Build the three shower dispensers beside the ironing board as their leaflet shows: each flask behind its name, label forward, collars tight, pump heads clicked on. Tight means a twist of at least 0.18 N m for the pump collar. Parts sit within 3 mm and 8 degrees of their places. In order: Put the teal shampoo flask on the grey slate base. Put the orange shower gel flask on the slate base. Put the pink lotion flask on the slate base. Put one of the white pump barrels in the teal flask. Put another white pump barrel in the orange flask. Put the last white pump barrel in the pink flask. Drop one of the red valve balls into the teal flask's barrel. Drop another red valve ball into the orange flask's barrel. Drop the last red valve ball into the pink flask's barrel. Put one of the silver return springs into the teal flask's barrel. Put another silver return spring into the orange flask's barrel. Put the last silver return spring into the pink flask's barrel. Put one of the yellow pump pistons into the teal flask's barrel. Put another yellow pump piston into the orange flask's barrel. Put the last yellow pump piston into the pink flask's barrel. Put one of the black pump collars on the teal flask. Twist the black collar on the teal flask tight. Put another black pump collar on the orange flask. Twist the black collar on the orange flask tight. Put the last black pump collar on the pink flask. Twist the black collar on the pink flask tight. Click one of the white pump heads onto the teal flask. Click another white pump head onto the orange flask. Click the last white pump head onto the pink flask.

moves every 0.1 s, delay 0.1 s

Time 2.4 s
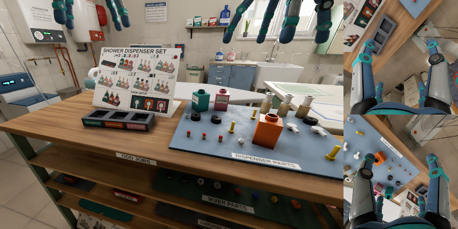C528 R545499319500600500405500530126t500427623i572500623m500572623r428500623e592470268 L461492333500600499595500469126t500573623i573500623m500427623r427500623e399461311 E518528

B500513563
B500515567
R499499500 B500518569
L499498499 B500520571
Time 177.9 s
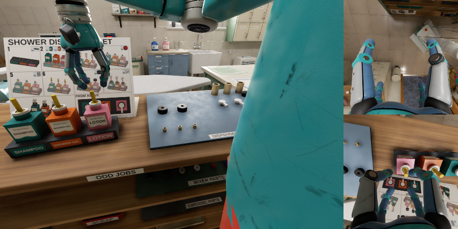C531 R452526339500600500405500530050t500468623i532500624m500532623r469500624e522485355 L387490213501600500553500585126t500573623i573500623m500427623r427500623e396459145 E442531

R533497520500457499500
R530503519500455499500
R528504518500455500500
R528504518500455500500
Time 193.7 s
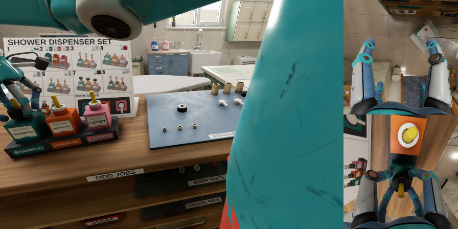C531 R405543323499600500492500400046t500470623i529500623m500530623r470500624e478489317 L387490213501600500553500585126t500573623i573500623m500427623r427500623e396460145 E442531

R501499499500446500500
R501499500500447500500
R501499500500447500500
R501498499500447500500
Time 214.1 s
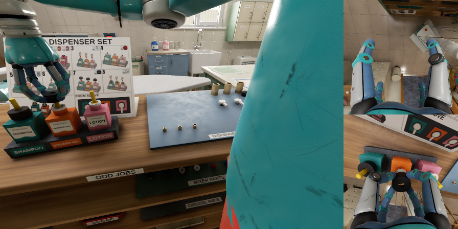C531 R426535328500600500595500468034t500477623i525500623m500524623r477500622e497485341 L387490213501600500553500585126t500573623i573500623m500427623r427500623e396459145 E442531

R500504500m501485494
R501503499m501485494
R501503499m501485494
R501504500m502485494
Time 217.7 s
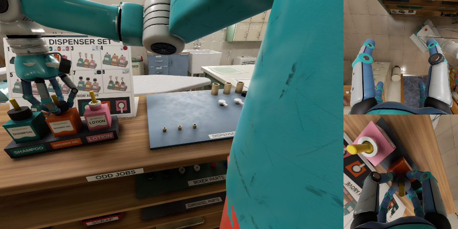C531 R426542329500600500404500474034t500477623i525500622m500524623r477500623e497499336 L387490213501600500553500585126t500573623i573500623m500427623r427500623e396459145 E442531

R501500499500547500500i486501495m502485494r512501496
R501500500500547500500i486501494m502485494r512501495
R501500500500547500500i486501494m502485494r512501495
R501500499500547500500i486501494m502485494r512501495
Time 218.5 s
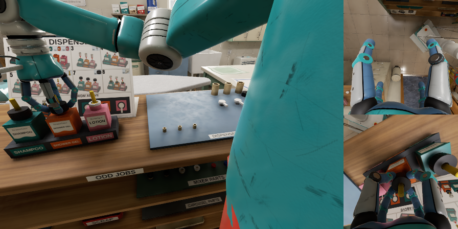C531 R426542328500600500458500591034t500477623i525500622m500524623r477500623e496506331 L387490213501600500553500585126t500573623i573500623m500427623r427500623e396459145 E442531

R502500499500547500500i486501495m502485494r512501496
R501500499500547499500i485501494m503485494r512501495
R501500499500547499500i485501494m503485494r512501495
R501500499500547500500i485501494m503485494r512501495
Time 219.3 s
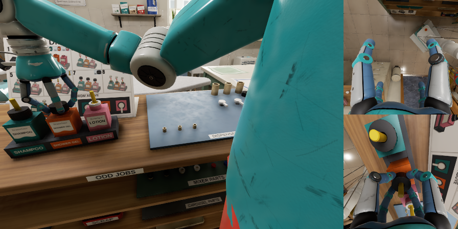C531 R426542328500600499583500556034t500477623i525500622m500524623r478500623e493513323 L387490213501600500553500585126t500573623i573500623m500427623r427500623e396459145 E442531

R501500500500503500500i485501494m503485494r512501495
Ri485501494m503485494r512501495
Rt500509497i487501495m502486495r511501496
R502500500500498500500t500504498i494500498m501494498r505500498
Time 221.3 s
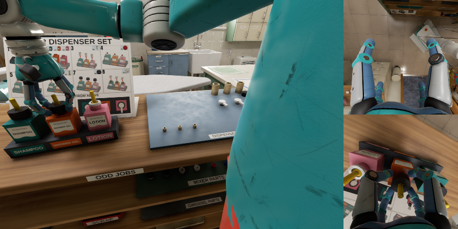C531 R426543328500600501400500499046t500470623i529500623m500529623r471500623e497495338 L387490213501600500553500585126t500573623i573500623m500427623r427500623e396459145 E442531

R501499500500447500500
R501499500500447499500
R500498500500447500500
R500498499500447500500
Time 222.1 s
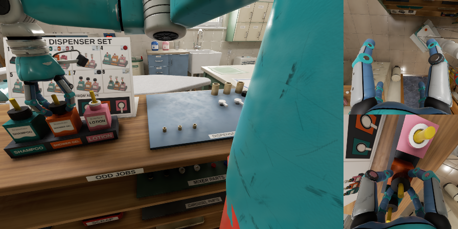C531 R426543328499600500504500400046t500470623i529500623m500529623r471500623e498490340 L387490213501600500553500585126t500573623i573500623m500427623r427500623e396459145 E442531

R501499499500447500500
R500499499500447500500
R500498500500447500500
R501498500500446500500
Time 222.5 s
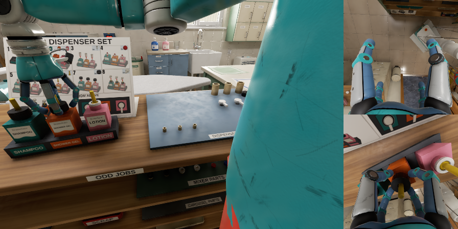C531 R425543328500600500574500433046t500470623i529500623m500529623r471500623e497488340 L387490213501600500553500585126t500573623i573500623m500427623r427500623e396459145 E442531

R501499500500447500500
R501499499500463500500
R501498499500484500500
hold
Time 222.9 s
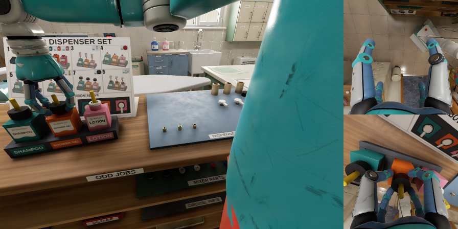C531 R426543328500600499600500490046t500470623i529500623m500529623r471500623e497487341 L387490213501600500553500585126t500573623i573500623m500427623r427500623e396459145 E442531

hold
Rt500501500m500499500r501500500
R501499500500501500500t500505500i496500500m500495500r504500500
R501499500500503500500
R501498500500505501500t500505500m500495500r504500500
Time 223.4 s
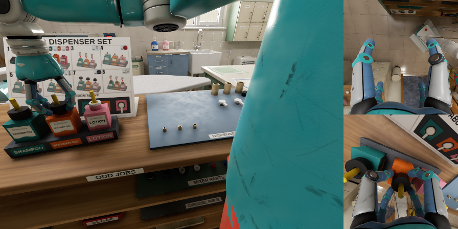C531 R426543329500600499599500489041t500473623i528500623m500527623r472500623e497487341 L387490213501600500553500585126t500573623i573500623m500427623r427500623e396459145 E442531

R501498499500507501500t500505500i496500500m500495500r504500500
R501499499500519500500t500499500m500500499r505500500
R500500499500536500500t500499500i496500501r499500500
R500500499500545500500t500505498i496500499m500493498r505500498
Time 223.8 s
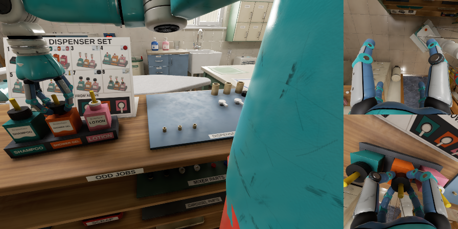C531 R426543328499600499595500467038t500475623i525500623m500526623r475500624e497488341 L387490213501600500553500585126t500573623i573500623m500427623r427500623e396459145 E442531

R501501500500548500500t500509497i490500496m500487496r511500496
R501500499500548500500t500510496i488500494m500485495r514500495
R501500499500548500500t500508498i490500496m500487496r511500496
R500500499500548500500t500508497
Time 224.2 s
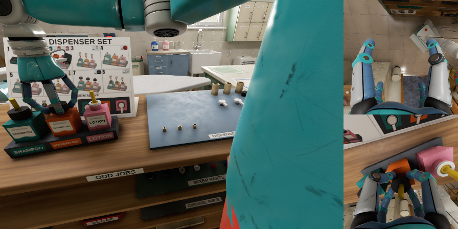C531 R426543329499600500550500414034t500477623i524500623m500524623r476500623e498490340 L387490213501600500553500585126t500573623i573500623m500427623r427500623e396459145 E442531

R501500499500548500500i489500496m500486495r512500496
R501501499500548500500t500510496i487500495m500484494r514500495
R500500499500548500500r514500494
R501500500500548500500
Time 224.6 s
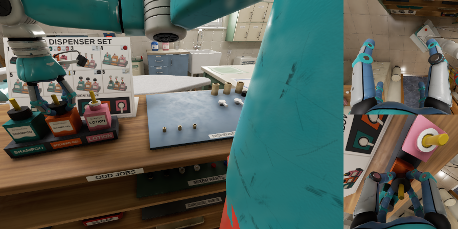C531 R425543329499600500472500404034t500477623i524500623m500524623r477500623e497493339 L387490213501600500553500585126t500573623i573500623m500427623r427500623e396459145 E442531

R501500500500548500500
R501500499500548500500
R501500499500549500500
R500500500500549500500
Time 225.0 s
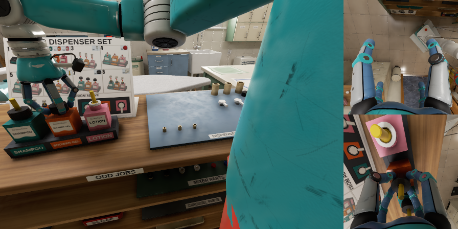C531 R426543329500600501421500439034t500477623i524500623m500524623r477500623e497496338 L387490213501600500553500585126t500573623i573500623m500427623r427500623e396459145 E442531

R500500500500548500500
R501500500500548500500
R501501500500548500500
R501500500500548500500
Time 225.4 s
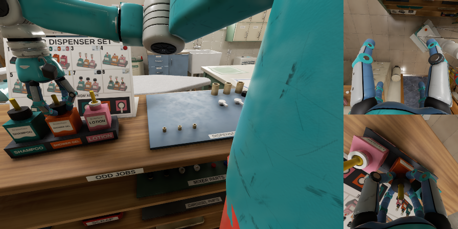C531 R426544329500600501400500506034t500477623i524500623m500524623r477500623e497499336 L387490213501600500553500585126t500573623i573500623m500427623r427500623e396459145 E442531

R501500500500548500500
R501500500500548500500m501484493
R501500500500548500500
R501500500500548499500
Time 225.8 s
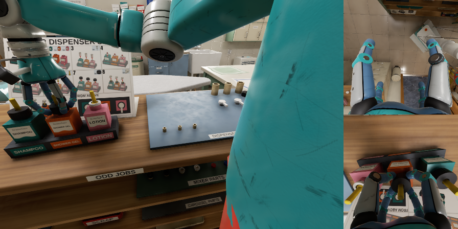C531 R426544328500600500429500570033t500477623i524500623m500524623r477500623e497503334 L387490213501600500553500585126t500573623i573500623m500427623r427500623e396459145 E442531

R501501500500549499500
R501501500501548500500
R501500500501548500500
R501500500500548500500
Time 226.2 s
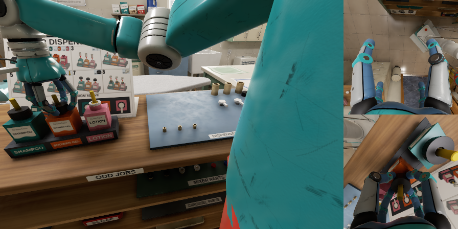C531 R426544328501600500493500600033t500477623i524500623m500524623r477500623e496506331 L387490213501600500553500585126t500573623i573500623m500427623r427500623e396459145 E442531

R501500500500548500500
R501500500500548500500
R501500500500548500500
R501500500501546500500m501484493
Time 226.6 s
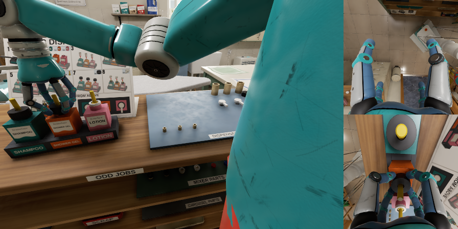C531 R425544328500600499567501574033t500477623i524500623m500524623r477500623e495510327 L387490213501600500553500585126t500573623i573500623m500427623r427500623e396459145 E442531

R502500500501530499500m501484493
R502500500500512500500m501484493
Ri488500495m501484493
Rm501484493
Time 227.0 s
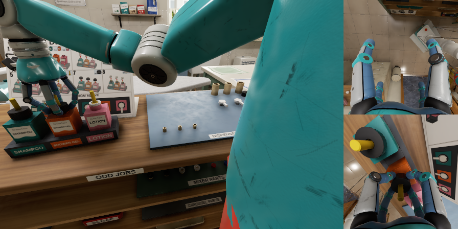C531 R426544328500600499585501553033t500477623i524500623m500524623r477500623e495512325 L387490213501600500553500585126t500573623i573500623m500427623r427500623e396459145 E442531

Rt500509497i490500497m501487495r511500496
R501500500500497499500t500503499i496500499m500495499r504500499
R501500500500493499500t500499500i501500500m500501500r499500500
R501500500500478500500t500498500i502500500m500502500r498500500
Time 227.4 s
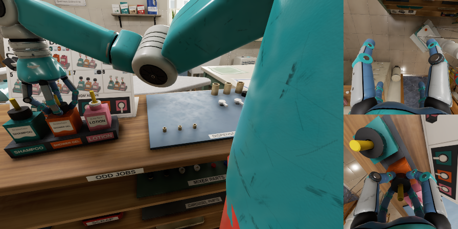C531 R425544329500600499584500555035t500476623i524500623m500524623r476500623e494511325 L387490213501600500553500585126t500573623i573500623m500427623r427500623e396459145 E442531

R501499500500461500500t500497500i503500500m500503500r497500500e505484518
R501498500500451500500t500496500i504500500m500504500r496500500e506477523
R501497500500450500500r497500500
R501498499500450501500i501500500m500501500
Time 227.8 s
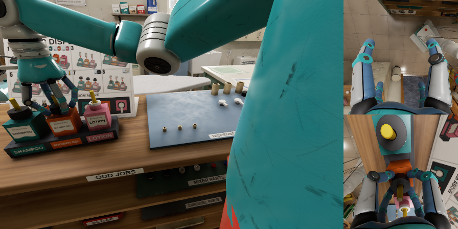C531 R426544329501600500532500595043t500472623i528500623m500528623r472500623e496505332 L387490213501600500553500585126t500573623i573500623m500427623r427500623e396459145 E442531

R500498499499450501500t500499500i501500500m500501500r499500500
R501498500499450500500t500499500r499500500
R501498500500450500500
R501497500500450500500
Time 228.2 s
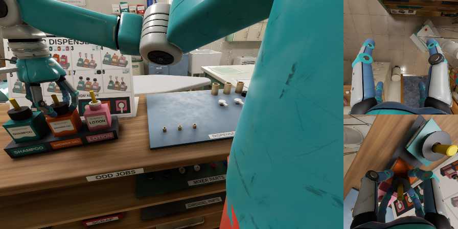C531 R426544328501600500467501594045t500471623i529500623m500529623r471500623e497502334 L387490213501600500553500585126t500573623i573500623m500427623r427500623e396459145 E442531

R500497500500450500500
R500498499500451500500e501489506
R501499499500451500500
R501498500500450500500
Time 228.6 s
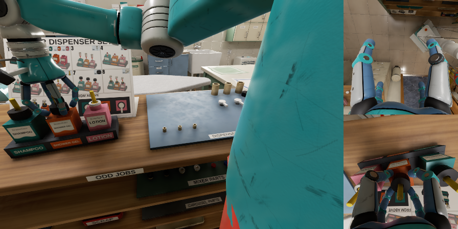C531 R426544329501600501412500548046t500470623i529500623m500529623r471500623e497497337 L387490213501600500553500585126t500573623i573500623m500427623r427500623e396459145 E442531

R501498499500450500500
R501497500500450500500
R501498500500452500500
R501499499500469500500
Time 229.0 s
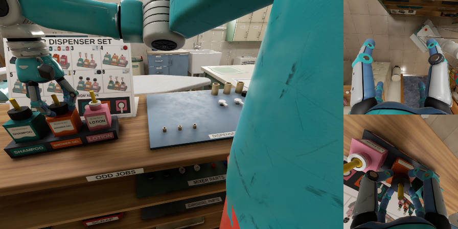C531 R426543329500600501403500475046t500470623i529500623m500529623r471500623e497495338 L387490213501600500553500585126t500573623i573500623m500427623r427500623e396459145 E442531

R501499499500488500500
hold
hold
R501498500500501500500t500504500i497500500m500497500r503500500
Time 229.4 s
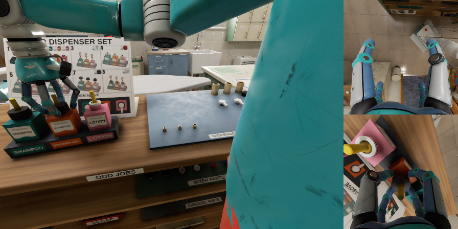C531 R426543328500600501410500457046t500470623i529500623m500529623r471500623e497495338 L387490213501600500553500585126t500573623i573500623m500427623r427500623e396459145 E442531

R501498500500502500500t500505500i495500500m500495500r505500500
R501498499500504500500t500505500
R501499499500506500500t500505500i495500500m500495500r505500500
R500499499500508500500t500505500i495500500m500495500r505500500
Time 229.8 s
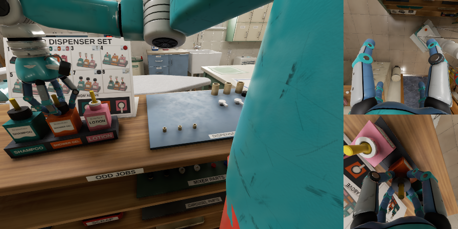C531 R426543328500600501407500462037t500476623i525500623m500526623r475500623e497495338 L387490213501600500553500585126t500573623i573500623m500427623r427500623e396459145 E442531

R500499500500522500500t500502499i498500499m500497499r502500499
R501500500500538500500t500505498i492500497m500492497r508500497
R501501500500546500500t500510495i486500494m500486494r513500494
R501501499500547500500t500511495i485500493m500484493r515500493
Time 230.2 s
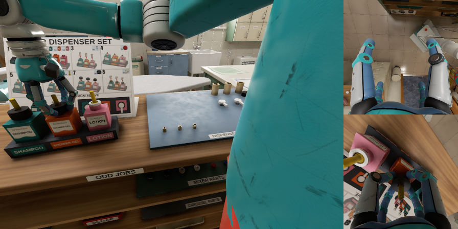C531 R426544329500600501400500501035t500476623i524500623m500525623r476500623e497497337 L387490213501600500553500585126t500573623i573500623m500427623r427500623e396459145 E442531

R501500500501548500500i485500494m500485494r514500494
R501500500501548500500
R501500500500548500500
R501500500500548500500
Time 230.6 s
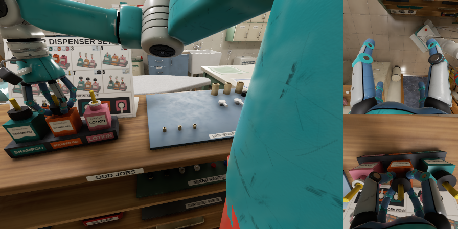C531 R426544329501600501425500566034t500477623i524500622m500524623r477500622e496500335 L387490213501600500553500585126t500573623i573500623m500427623r427500623e396459145 E442531

R501500500500547500500
R501500500500547500500
R501500500500548500500
R501500500501548500500
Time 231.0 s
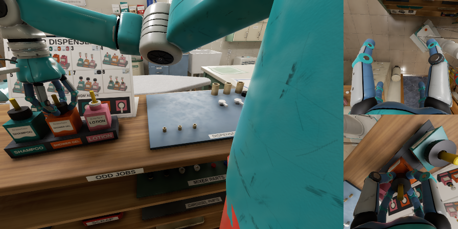C531 R426544329501600499486501599034t500477623i524500623m500524623r477500622e496504333 L387490213501600500553500585126t500573623i573500623m500427623r427500623e396459145 E442531

R501501500501548500500
R501500500500546500500
R501500500500541500500
R501500500500535500500
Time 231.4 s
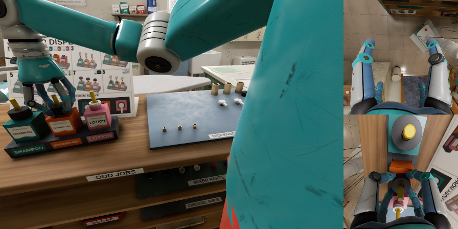C531 R425544328501600499552501585034t500477623i524500623m500524623r477500622e495508330 L387490213501600500553500585126t500573623i573500623m500427623r427500623e396459145 E442531

R501500500500530500500
R501500500500524500500
R501500500501514500500
hold
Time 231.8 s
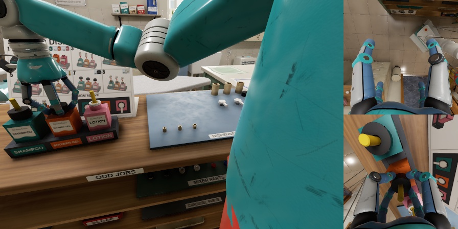C531 R425544328500600499580501560034t500477623i524500623m500524623r477500622e495510328 L387490213501600500553500585126t500573623i573500623m500427623r427500623e396459145 E442531

R502500500500502500500
hold
R501499500500500500500t500507498i490500497m500489496r509500497
Rt500502499i497500499m500497499r503500499
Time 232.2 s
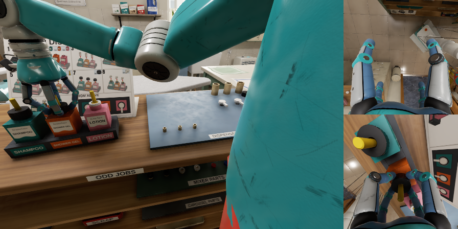C531 R425544328500600499581501558034t500477623i524500623m500524623r477500622e495510328 L387490213501600500553500585126t500573623i573500623m500427623r427500623e396459145 E442531

Rt500499500i501500500m500501500r499500500
Rt500498500i502500500m500502500r498500500
Rt500497500i503500500m500503500r497500500
Rt500496500i504500500m500505500r496500500
R500498499t500493500i506500500m500506500r494500500
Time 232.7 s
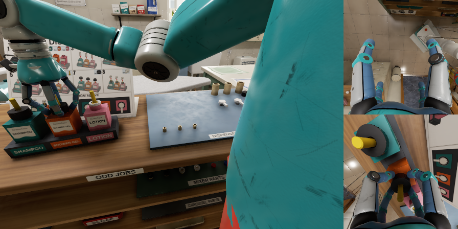C531 R426544328500600499581500558041t500473623i528500623m500528623r473500623e495510328 L387490213501600500553500585126t500573623i573500623m500427623r427500623e396459145 E442531

Rt500495500
Rr496500500
Rt500499500
R501495500
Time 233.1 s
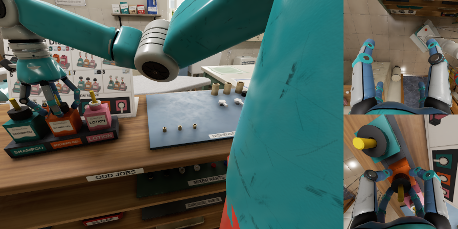C531 R425544328500600499581500558051t500468623i532500623m500532623r468500623e495510328 L387490213501600500553500585126t500573623i573500623m500427623r427500623e396459145 E442531

R501483500500501500500
R502468500
R505453501500500500500e498473516
R512447505500497500500e506462528
